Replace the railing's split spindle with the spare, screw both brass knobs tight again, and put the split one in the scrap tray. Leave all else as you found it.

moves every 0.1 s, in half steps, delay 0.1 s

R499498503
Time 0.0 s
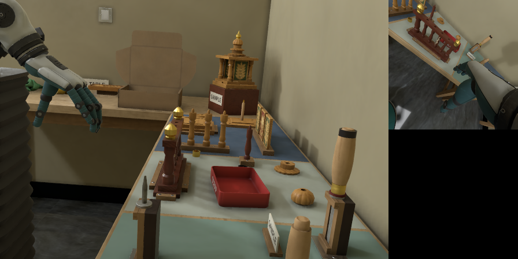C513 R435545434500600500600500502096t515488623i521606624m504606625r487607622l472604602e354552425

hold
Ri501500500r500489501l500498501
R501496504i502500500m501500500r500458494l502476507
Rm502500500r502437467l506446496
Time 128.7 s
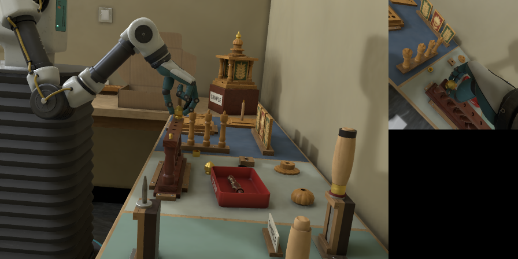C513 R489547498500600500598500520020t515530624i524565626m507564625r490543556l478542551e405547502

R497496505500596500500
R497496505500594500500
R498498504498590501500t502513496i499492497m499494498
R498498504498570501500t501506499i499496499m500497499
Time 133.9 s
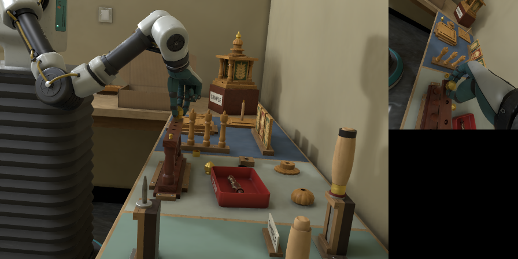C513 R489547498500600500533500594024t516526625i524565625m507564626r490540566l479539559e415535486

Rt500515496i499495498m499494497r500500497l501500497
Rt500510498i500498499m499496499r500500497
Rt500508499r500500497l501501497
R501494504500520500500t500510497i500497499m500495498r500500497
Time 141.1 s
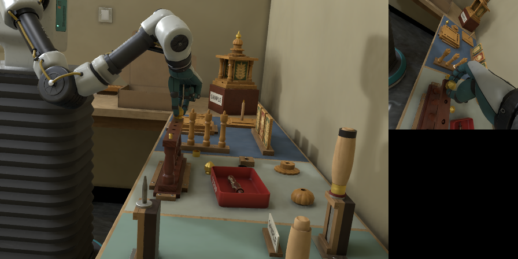C513 R489547498500600500536500593021t515529624i524565625m507564625r491541561l479540555e415535486

R500496503500602500500l500500498
R501498504500608500500r500501498l500501498
R501496504499606498500
R498496504499604498500
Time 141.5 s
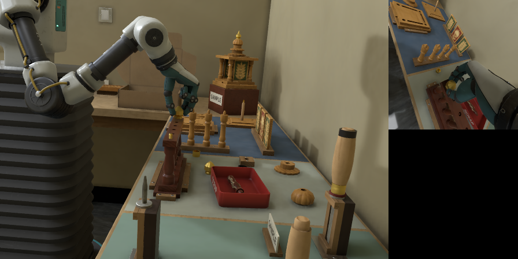C513 R489547498499600500586500551021t515529624i524565625m507564625r490541558l479540552e405543492

R498498504500602500500r499501499l500501499
R500496503500600500500
R500496503498600501500
R500498503497596500500r500501499
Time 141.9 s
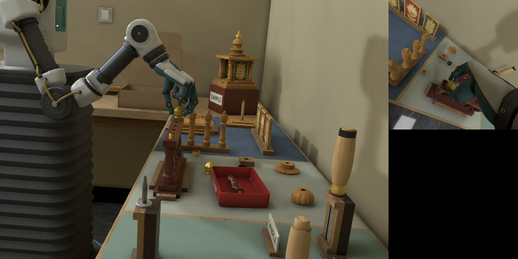C513 R489547499500600501599500484021t514529624i524565625m507564625r490542557l478542551e407549516

R500498503497584500500t502512497i499495499m499494498
R500496503497560500500t501504499i500498499m500498499
R500496503500532500500t500499500i500501500m500501500r500499500
R498496501500508500500t500497500i500503500m501503500
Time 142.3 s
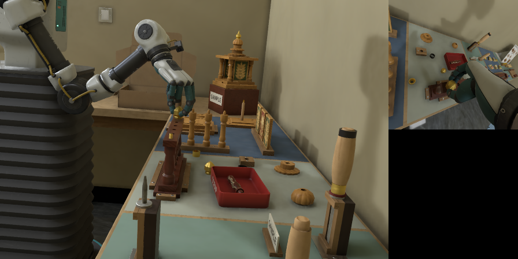C513 R489547499500600500577500436021t514529624i523565625m506564625r490543556l478542551e410546533

R498496501500486500500t501497500i500503500m500503500
R498498501497454500500i500502500
R497498503500424500500
R496496501500406500500i500501500m500501500r500499502l500498502
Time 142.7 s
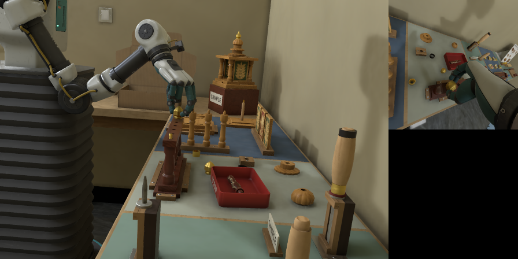C513 R490547499500600500580500440028t514525624i524568625m507568625r490541556l478542551e410547531

R497494500500400500500t500499500m500501500r500499506l501497503
R498496501499400498500m500501500l501499505
R498496504502400499500i500501500l500500504
R498496504502400499500r500500502l500499503
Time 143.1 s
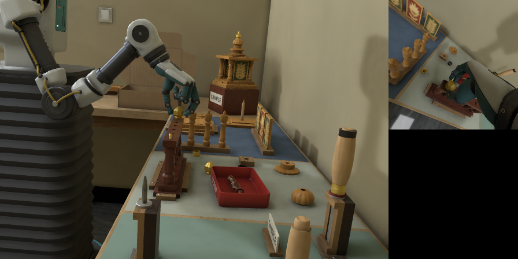C513 R489547498500600499600500494030t514524624i524569625m506569625r490540560l479539554e406548510

R497496503503392500500r500500502l500499503
R498496501503386500500t501504500i500497500m500496500r500500504l501500503
R498494501502390499500r500500503
R500494503502400499500i500497500m500496500
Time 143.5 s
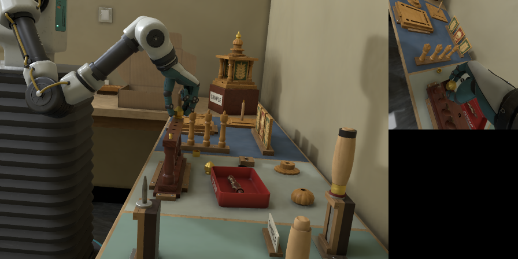C513 R489548499499600499572501570029t514525624i524569625m506568625r490540565l479539559e407541488

R500494503502430499500t500498500i500497500m500496500
R500494503502460499500i500497500m500501500
R497496503500490500500t499500500i500499500m500501500
R497498503500512500500t500507499m500498499r500500499l500500499
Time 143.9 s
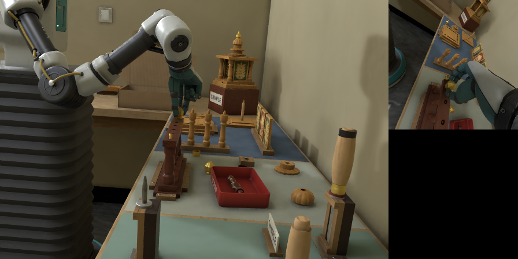C513 R490547499501600500528500596025t515525624i524565625m506565625r490540566l479539560e416534487

R498498501500546500500t501514497i499497499m500493498r500500497l500500497
R498498501500576500500t502518495i499494498m499492497
R497496503500600500500t502516496r500500497l501500497
R498496504500610500500i499493498m499492497r500500497
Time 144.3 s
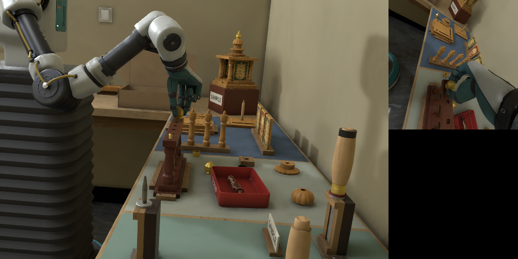C513 R489547498500600500552500585021t515528624i523564625m506564625r490540564l479539557e411537486

R499496506500612500500r500500497l501501498
R501496504500608500500r500500497l500500498
R500496503500604500500r500500497l500500498
R500496503500600500500
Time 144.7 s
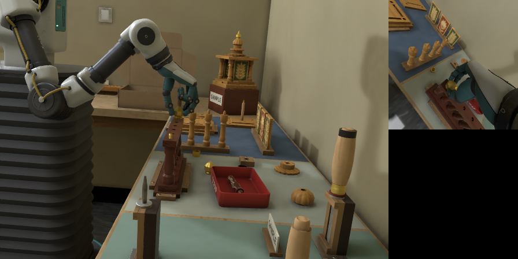C513 R489547498500600501596500527021t514528624i523564625m505563624r490540560l479540555e405547500

R498498504498600501500t503516496r500501498l500501498
R498498504498600501500
R498496504498596501500t503513497i499495499m500494498
R500496503498572501500t501505499i500498500m500497500
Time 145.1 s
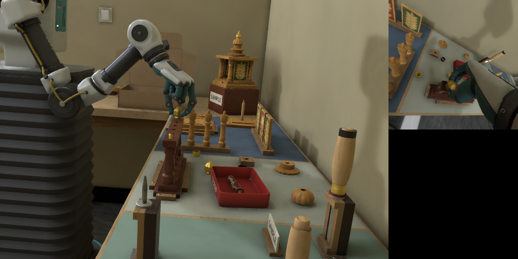C513 R489547498500600501591500459020t514528624i523564625m505563624r490541558l479540552e408548525

R501496504498544501500t500499500i500501500m500501500r500499501l500499501
R500498503498514501500t500497500i500502500m500502500
R498498504498494501500t501497500i500503500m500503500
R497498503498466501500m500502500
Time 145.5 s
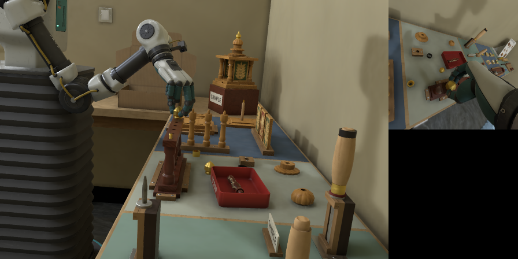C513 R489547499501600501571500430023t513526624i524565625m505565625r490540558l479540553e411546534

R498496501500438500500t500499500
R498496501500416500500m500502500
R498496501500406500500i500501500r500500502l500500502
R497496503500400500500t501500500i500502500m501502500r500501505l501499503
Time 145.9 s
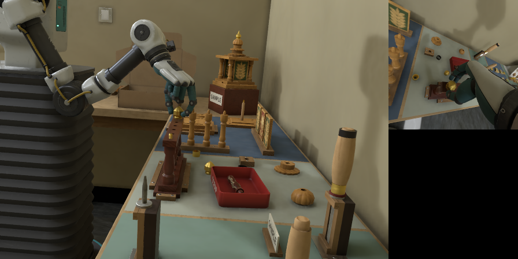C513 R489547499500600500588500453028t514524624i524567625m505567625r491540558l478539553e408548525

R497496503502402499500l501500505
R498496504502400499500r500500504
R498496504502396499500m500501500l500500503
R500494503502394499500r499500502
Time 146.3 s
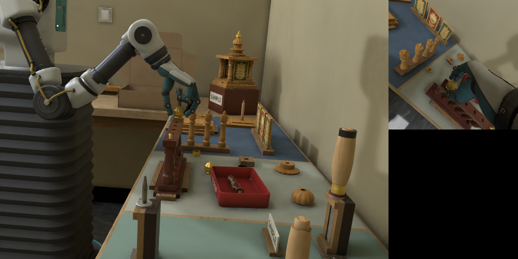C513 R489548499500600500596500527030t515524624i524569625m506569625r491540564l479539558e405547500

R498496501502394499500
R498496501502398499500t500504500i500496500m500495500r500500501
R500494503500406500500
R500494503500432500500t500504500i500496500m500495500
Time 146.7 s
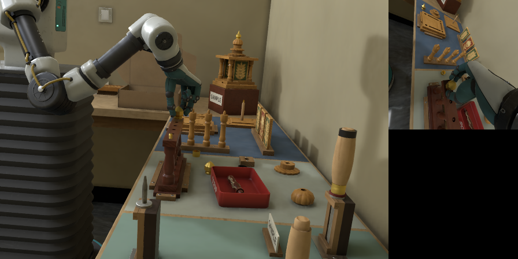C513 R489548499500600500554500584029t515525624i524569625m506569625r490540566l479539559e411538486

R500494503503466500500t500499500m500499500
Rt500506499m500498499r500500499
R498496501500500500500t501513497i499496499m500496498r500500497l500500498
Rt501517495i499493498m500493497l501500497
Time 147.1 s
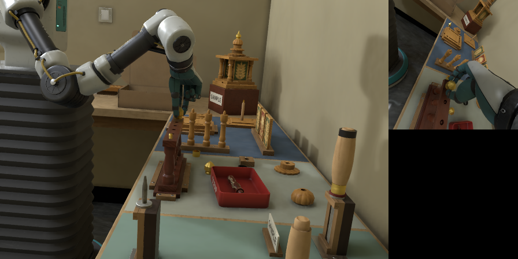C513 R489547499500600501525499597024t515526624i524565625m506565625r490540566l479539559e417534487

R498496504r500500497
R498496504500504500500t501516496i499492498m500492498r500500497l501501497
R498496504500532500500r500500497
R498496504500562500500r500500497l500500498
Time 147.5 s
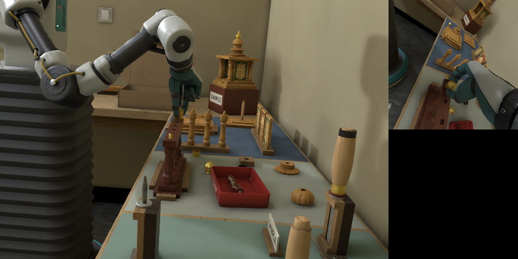C513 R489547498500600500526500596021t516528624i524564625m506564625r490540562l479539556e417534487

R497498503500586500500t501517495m499493497r500500497l500500498
R497498503500600500500
R500498503499606498500
R500498503499606498500t504517495r499501498l500501498
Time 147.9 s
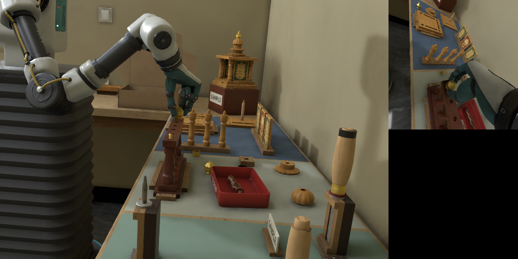C513 R489547499500600500572500570020t514528624i523564625m506563625r491540558l479540553e407540487

R500498503500602500500
R500498503498600501500
R500498503498600501500r500502499l500501499
R498498504498600501500
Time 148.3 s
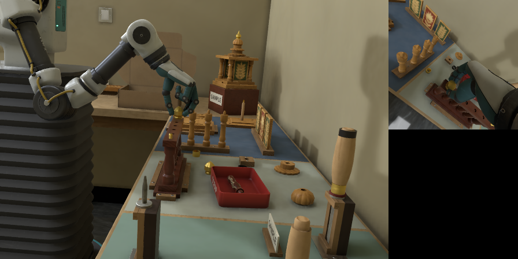C513 R489547498501600501599499514020t514528624i523564625m506563625r490541557l479541551e405548508

R498498504498594501500
R500498503498586501500t503515496i499494498m500494498r500501500
R500498503498566501500t501507498i500497499m500497499
R500496503498540501500t500499500i500501500m500501500r500499500
